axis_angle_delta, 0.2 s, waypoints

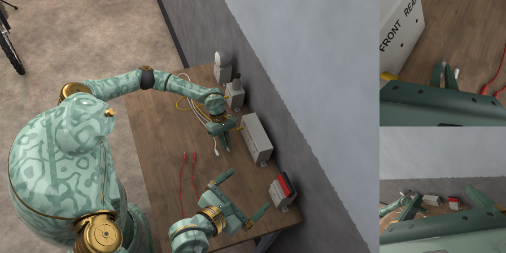R 480 -259 433, 88 41 -25, 41 -91 -4, 110. L 594 83 34, 10 -56 -82, -98 -21 2, 11. Base. Camera 241 -530 1226, 17 52 -84, 95 -30 0

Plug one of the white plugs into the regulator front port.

right position: 0.0 0.0 0.0
left position: 0.2 0.0 2.9; rotation: -0.06 0.18 0.98 13.2; gripper: 0.0
base: 0.0 0.0 0.0
